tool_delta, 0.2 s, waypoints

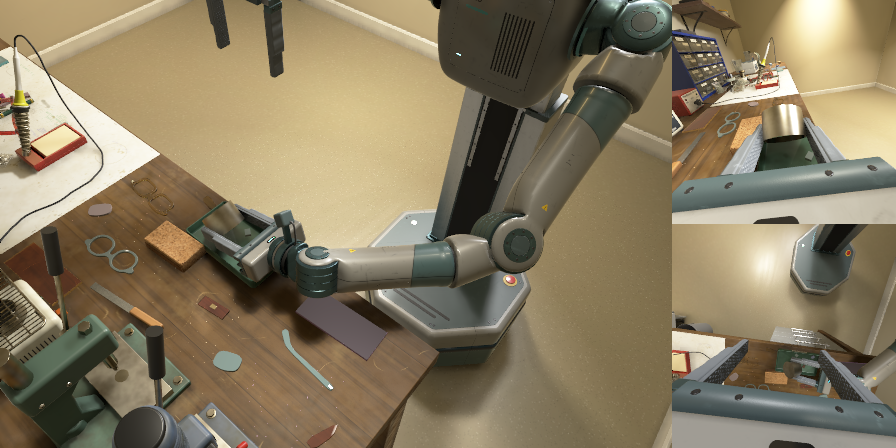R -151 502 814, 0 100 0, 76 0 -65, 128. L -215 768 643, -73 25 63, 65 0 76, 68. Camera 829, 1 77 64, 100 -1 0

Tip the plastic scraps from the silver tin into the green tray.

R500501500500500500500 L518498491500499500487
